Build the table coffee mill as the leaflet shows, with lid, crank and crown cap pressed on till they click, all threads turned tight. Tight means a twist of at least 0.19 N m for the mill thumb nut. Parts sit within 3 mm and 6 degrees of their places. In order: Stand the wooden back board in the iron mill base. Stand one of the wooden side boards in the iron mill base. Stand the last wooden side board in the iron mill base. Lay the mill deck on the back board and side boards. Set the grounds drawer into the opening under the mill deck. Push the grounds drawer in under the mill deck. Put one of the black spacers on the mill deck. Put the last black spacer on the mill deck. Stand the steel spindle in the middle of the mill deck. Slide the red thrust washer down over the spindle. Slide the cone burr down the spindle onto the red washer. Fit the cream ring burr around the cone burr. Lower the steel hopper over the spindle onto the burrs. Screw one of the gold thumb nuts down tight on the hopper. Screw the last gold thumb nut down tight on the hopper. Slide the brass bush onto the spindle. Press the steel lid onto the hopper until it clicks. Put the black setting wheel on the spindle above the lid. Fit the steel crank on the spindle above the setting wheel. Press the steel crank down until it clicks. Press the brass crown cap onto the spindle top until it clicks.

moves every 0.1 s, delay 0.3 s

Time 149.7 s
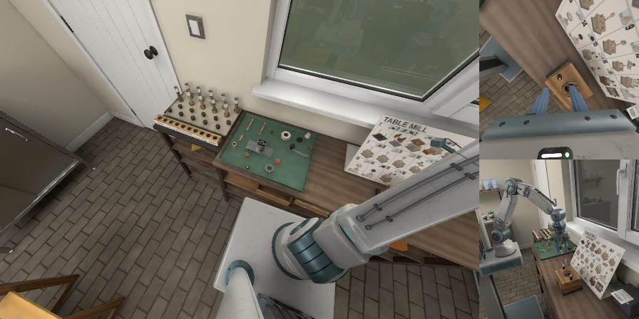C560 R659638306503600497583499555040e590532281

R438500531493516498500
R437500532493516499500
R438500532493517499500
R438500531492517499500
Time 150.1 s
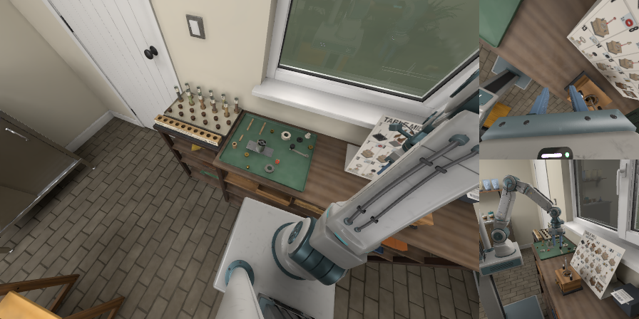C560 R634638319506599488593499537040e574526286

R437501531492517499500
R437505532492517500500
R439514531492518501500
R442524529492518501500
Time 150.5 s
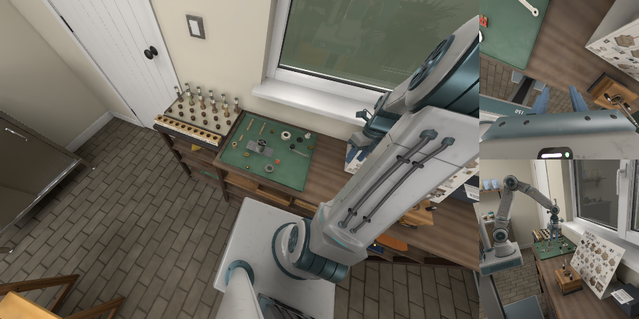C560 R609638332504597477599499515040e563526291

R446535527493517501500e485523541
R449541525494516501500
R453545525494515501500
R455545524495513502500
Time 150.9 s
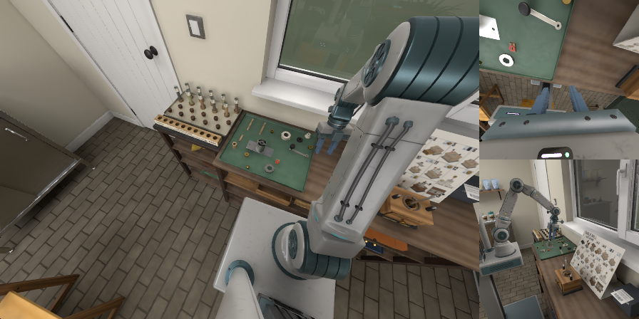C560 R584645344497594466600500491040e556530302

R459542521496511502500
R463537519497509502500
R470531516498507501500
R476525513498506501500
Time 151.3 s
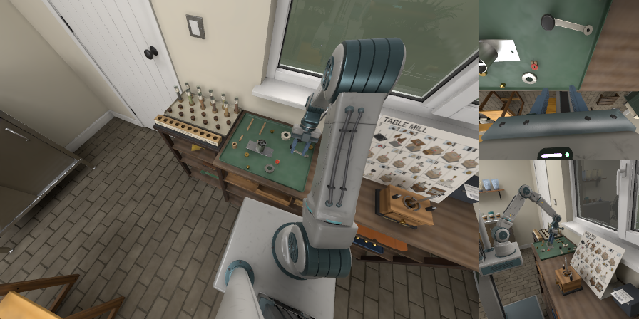C560 R567660352490591460596499473040e550543319

R483518509499504501500
R489512506
R494506503500501500500
R497502501500501500500
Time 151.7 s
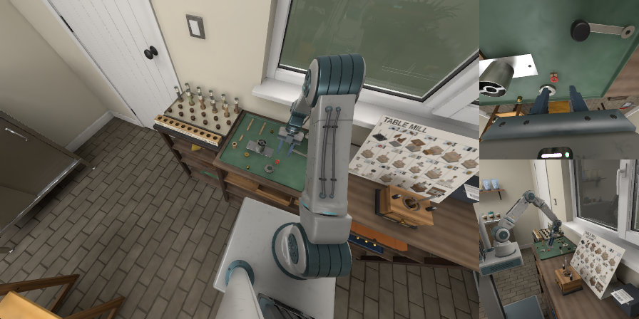C560 R553675359483589458592500462040e547553329

hold
hold
hold
R500506495
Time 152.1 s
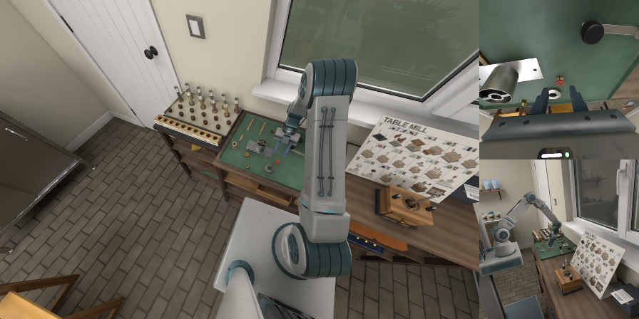C560 R550677361482589458592500460040e546556331

R499512491
R497518489
R496520490
R497518491
R498513494
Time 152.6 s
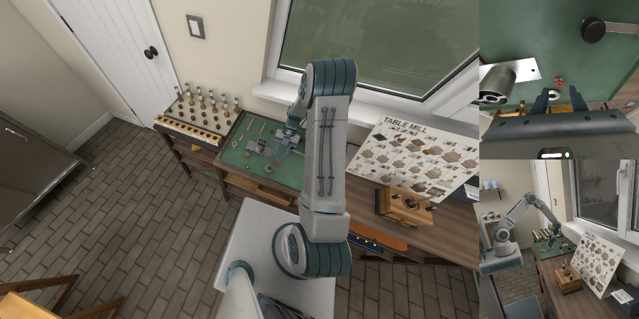C560 R550679359482589458592500461040e546557331

R499507497
hold
hold
hold
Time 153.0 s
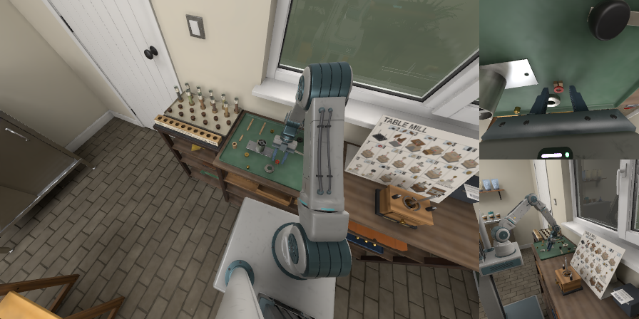C560 R549686356482589458592500461040e546560333

hold
R500500500500500500460
hold
hold
hold
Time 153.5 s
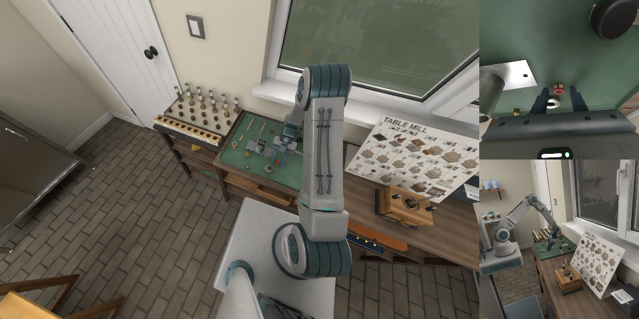C560 R549687355482589458592500461038e546560334

R501495499
R503487498
R510476495
R520468491
R530460487
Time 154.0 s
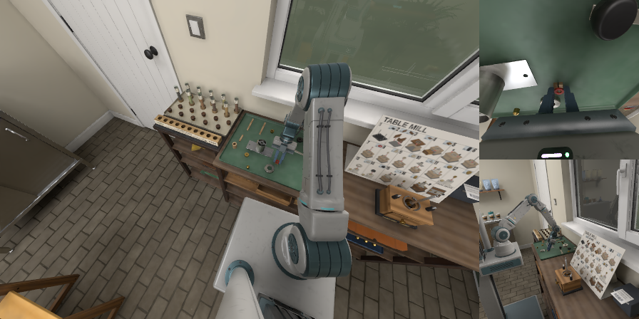C560 R549687355482589458592500461019e546560333

R538454483
R542449481e512468469
R544447481e511470468
R544448481e511474468
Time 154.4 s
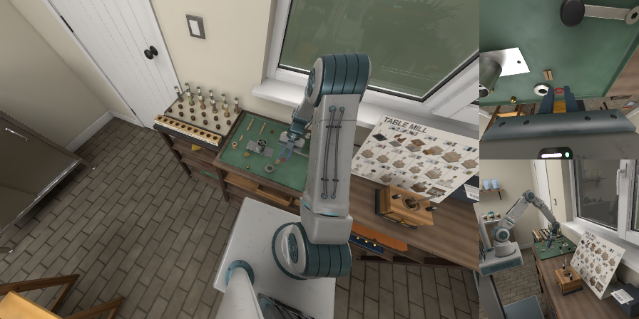C560 R556675352482589458592500461019e549551327

R545449481
R548455479
R553462477
R558473475500500500500
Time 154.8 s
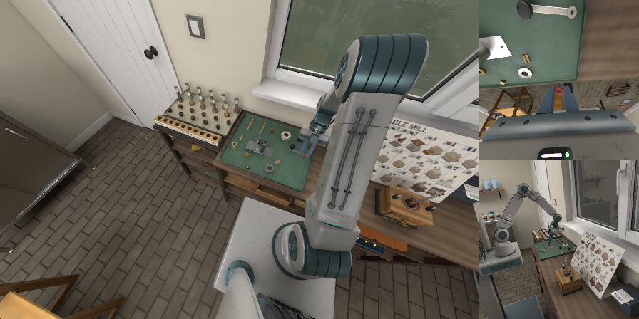C560 R574654345482589459592500460019e555538314

R562484473
R565493472
R565499472
R566500473
